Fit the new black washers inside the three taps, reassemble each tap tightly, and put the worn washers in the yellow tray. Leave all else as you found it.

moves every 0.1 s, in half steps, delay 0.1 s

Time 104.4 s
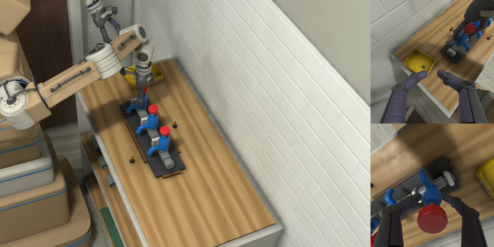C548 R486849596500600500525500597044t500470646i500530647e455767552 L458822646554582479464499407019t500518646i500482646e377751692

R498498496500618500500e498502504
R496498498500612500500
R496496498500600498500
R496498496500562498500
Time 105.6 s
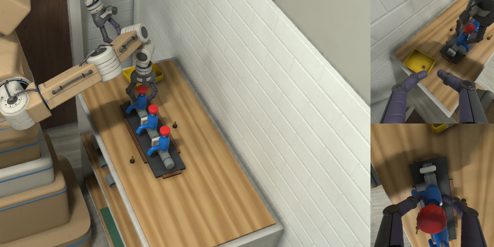C548 R486849596500600500598500518038t500473646i500527647e455769552 L458822646554582479464499407019t500518646i500482646e377751692

Rt500517494i500474490
Rt500531486i500457477
R496498496500494500500t500535482i500452470
R496496496500468500500t500534483i500453472
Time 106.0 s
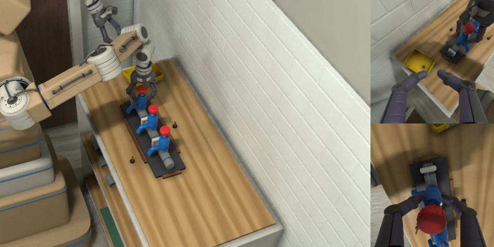C548 R486849596500600500598500519032t500475645i500524646e455769553 L458822646554582479464499407019t500518646i500482646e377751692

R496496496500436500500t500532485i500455475
R498496496502408500500t500531486i500456476
R498496496502392500500t500530487i500457477e494478498
R498496496500384500500i500458478
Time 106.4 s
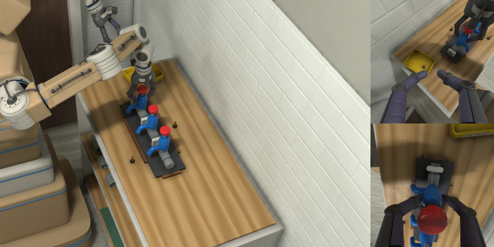C548 R486849596500600500587500549031t500476645i500524646e455768552 L458822646554582479464499407019t500518646i500482646e377751692

R498496498500384500500
R498496498500382500500t500528488i500459479e494496506
R498496496500384500500i500460479e498504506
R498496498500384500500t500528488i500460480e498506506
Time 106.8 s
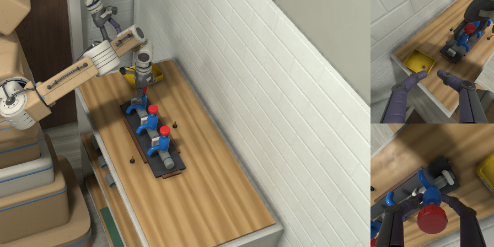C548 R486849596500600500510500600031t500476645i500524646e454763552 L458822646554582479464499407019t500518646i500482646e377751692

R498496498500382500500e498506506
R496496498500380500500e498506506
R496496498500382500500
R496496498500380500500e498504506
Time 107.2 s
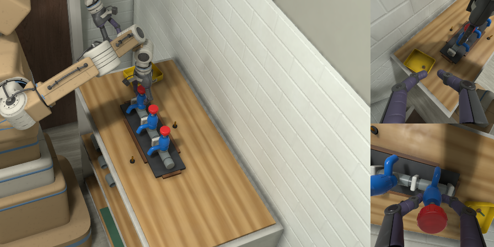C548 R486849596500600500432500573031t500476645i500524646e454764552 L458822646554582479464499407019t500518646i500482646e377751692

R496496498500384500500
R496496498500384500500e498504506
R496496498500380500500t500527489i500461481e500510506
R496496496500384500500
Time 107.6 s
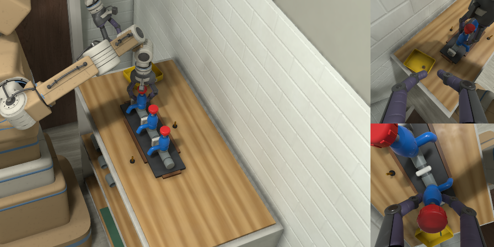C548 R486849596500600500400500495031t500476645i500524646e453763552 L458822646554582479464499407019t500518646i500482646e377751692

R496496498500382500500e498504506
R496496498500380500500e500510506
R496496498500380502500
R496496496500380500500t500526489i500463482e498502504
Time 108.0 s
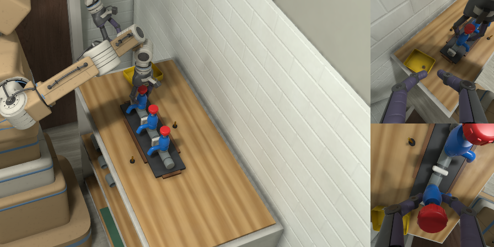C548 R486849596500600500438500421032t500476645i500524646e454763552 L458822646554582479464499407019t500518646i500482646e377751692

R496496496500384500500e500506504
R496496496500382500500t500525490e500506504
R496496496500382500500i500464483e498504506
R496496496500382500500
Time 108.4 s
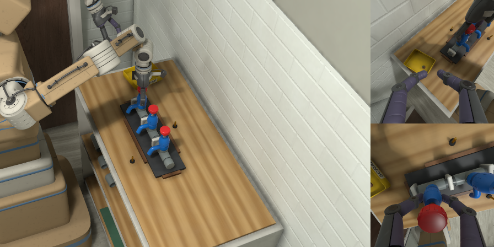C548 R486849596500600500521500402032t500476645i500524646e454763552 L459822646554582479464499407019t500518646i500482646e377751692

R496496496500382502500e494494504
R498496496500384502500
R498496496500386500500
R496496496502388500500
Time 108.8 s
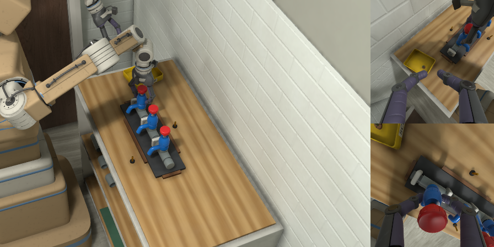C548 R486848596500600500588500452032t500476645i500524646e452761552 L458822646554582479464499407019t500518646i500482646e377751692

R494496496502404500500
R494496496502440500500
R494496496
R494496496500498500500t500522491i500465484
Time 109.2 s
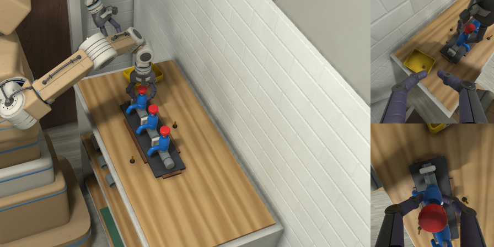C548 R486848596500600501599500516032t500477645i500525646e450756551 L459822646554582479464499407019t500518646i500482646e377751692

Rt500521492i500466485
R498498498500500500500t500520492
hold
hold
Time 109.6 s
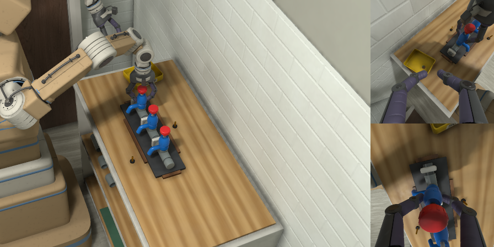C548 R486848596501600500598499519032t500477645i500525646e450756552 L458822646554582479464499407019t500518646i500482646e377751692

hold
R498498498500500500500
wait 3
Rt500520493i500468486
R496496496500502500500t500510497i500484495
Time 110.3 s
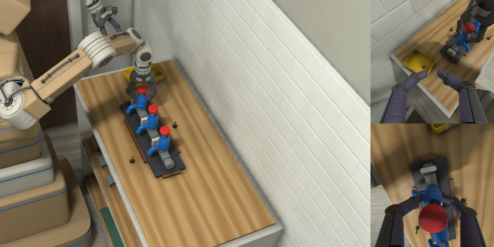C548 R486848596501600500598499519032t500477645i500525646e450756552 L458822646554582479464499407019t500518646i500482646e377751692

R496496496500504500500t500499500i500500501
Rt500498500i500502500
R498496498500508502500t500496500i500503500
R500496498500532502500
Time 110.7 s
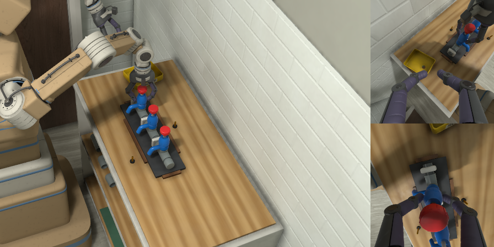C548 R485848596501600500599499516037t500475645i500528647e450756552 L458822646554582479464499407019t500518646i500482646e377751692

R500498498500562500500t500497500i500502500
R500498496500590500500
R498498498500606500500t500498500
R498498498500614500500e514534504
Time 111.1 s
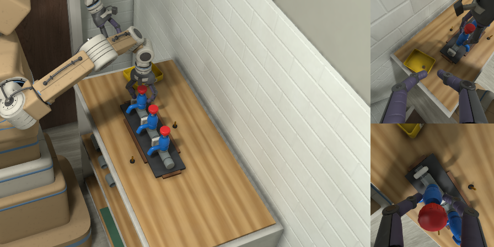C548 R486848596500600500594500466042t500471646i500530647e451758552 L458822646554582479464499407019t500518646i500482646e377751692

R498498498500620500500
R498498496500620500500
R496498496498616500500
R496498496498618500500
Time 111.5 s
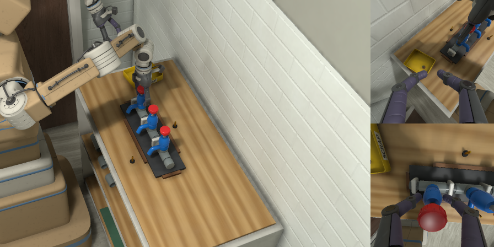C548 R486848597500600501535501406043t500470646i500530647e454763551 L458822646554582479464499407019t500518646i500482646e377751692

R496498496500618500500t500499501
R498498496500618498500e498510508
R498498496500618500500e494502510
R496496498500616500500e494502510
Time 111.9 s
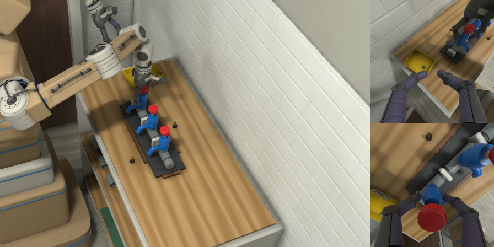C548 R486848596500600500452500412044t500469646i500530647e455767552 L458822646554582479464499407019t500518646i500482646e377751692

R496496498500618500500e496504508
R498498496500616500500e496504508
R498498496500618500500e498504506
R498498496500618500500e498504506
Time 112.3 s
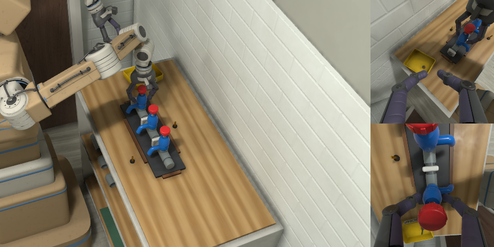C548 R486848597500600500405500470044t500469646i500530647e455767552 L458822646554582479464499407019t500518646i500482646e377751692

R496498496500616500500e496504508
R496498496500616500500e496504508
R496498496500620500500e498506506
R498498496500618500500e498506506
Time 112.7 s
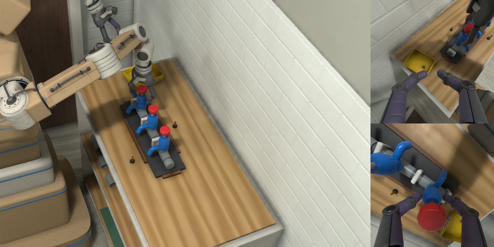C548 R486848597500600500421500561044t500469646i500530647e455767552 L458822646554582479464499407019t500518646i500482646e377751692

R498498496500618500500e496504508
R498498498500618500500e498506506
R496498496500618500500e498506506
R496498496500620500500e498502504
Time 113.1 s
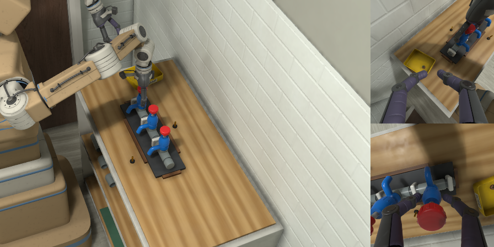C548 R486848597500600500484500599044t500469646i500530647e455767552 L458822646554582479464499407019t500518646i500482646e377751692

R496496496500618498500e498502504
R498498496500618500500e498506506
R498498496500618500500e498506506
R498498498500612500500
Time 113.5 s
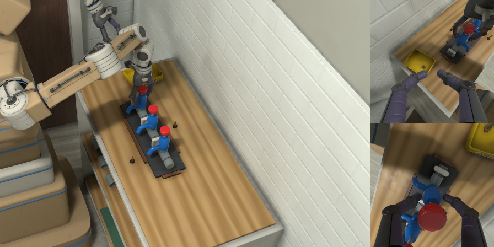C548 R486848596500600500573500568044t500469646i500530647e455767552 L458822646554582479464499407019t500518646i500482646e377751692

R496498496500596500500
R496498496500560500500
hold
R496498496500504498500
